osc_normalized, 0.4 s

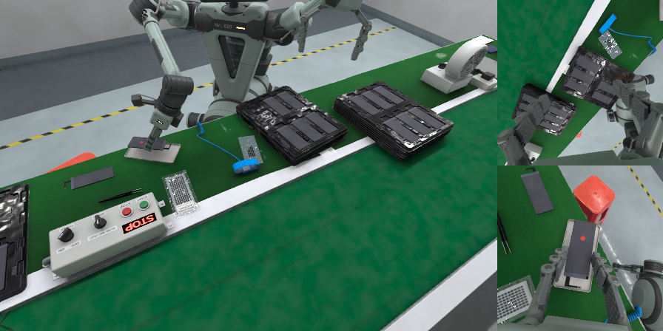R 672 -76 58, 6 -50 -86, -99 -13 0, 47. L 506 390 333, 0 0 -100, 0 -100 0, 116. Camera 1167 370 631, -63 -16 -76, -28 96 2

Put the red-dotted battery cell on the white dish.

[0.001, 0.002, -0.179, -0.001, 0.002, -0.009, 0.02, 0.000, 0.000, 0.000, 0.000, 0.000, 0.000, -1.00]
